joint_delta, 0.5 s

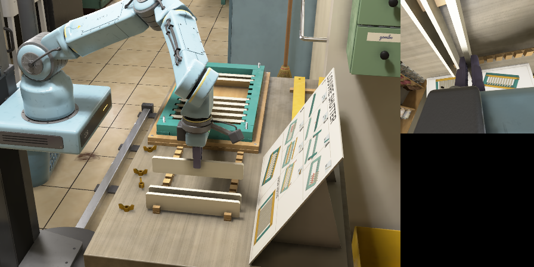R joints 6 60 -59 76 28 86 87, 564 -351 95, 1 1 -100, 0 100 1, 7. Torso joints 512. Base. Camera 752 -1459 773, -14 87 -47, 99 16 0

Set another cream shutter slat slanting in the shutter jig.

R364416510651493548513493 B500500500
